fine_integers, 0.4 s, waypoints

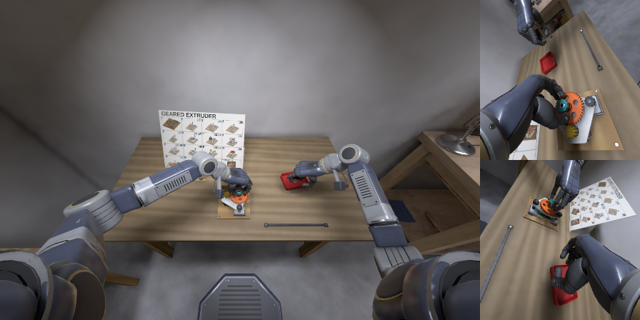R 486 -248 125, 0 1 -100, 34 94 1, 11, tips 17 29 107, 18 65 108, 6 44 74, -10 40 66, -21 39 59. L 467 3 101, 0 1 -100, -25 97 1, 36, tips 15 -21 124, 24 -72 125, 7 -73 126, -10 -41 66, -21 -40 59. Base. Head 0 50. Camera 111 0 734, 64 0 -77, 0 -100 0
48569,-24797,12489,-5347,-30941,-101,1070,1727,2873,10666,1765,6522,10770,610,4366,7416,-988,4008,6614,-2097,3909,5944,46710,280,10124,-3970,31118,113,3640,1519,-2109,12428,2414,-7235,12516,662,-7262,12556,-951,-4064,6576,-2123,-3966,5876,0,0,0,-3,8727

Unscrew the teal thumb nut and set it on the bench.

48534,-24820,12497,-5348,-30939,-98,1101,1730,2851,10675,1699,6499,10794,602,4360,7353,-999,4026,6601,-2119,3917,5896,46729,235,10261,8100,30317,5,3640,1536,-2054,12427,2414,-7298,12517,658,-7229,12552,-955,-3992,6572,-2116,-3866,5953,-6,-15,-1,1,8726
